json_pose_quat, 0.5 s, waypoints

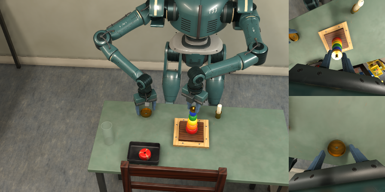R 392 -247 30, -1 0 -100, 45 -89 0, 78. L 506 -7 190, 0 1 -100, 53 85 1, 31. Base. Camera 1668 -62 1464, -69 -10 -72, -11 99 -3
{"right": {"position": [0.392, -0.247, 0.030], "rotation": [0.002, -0.973, -0.230, 0.003], "gripper": 0.078}, "left": {"position": [0.506, -0.007, 0.190], "rotation": [0.002, 0.278, 0.961, 0.003], "gripper": 0.031}, "base": [0.000, 0.000, 0.000]}

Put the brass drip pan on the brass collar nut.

{"right": {"position": [0.392, -0.247, 0.016], "rotation": [0.002, -0.973, -0.230, 0.002]}, "left": {"rotation": [0.002, 0.324, 0.946, 0.004], "gripper": 0.022}}
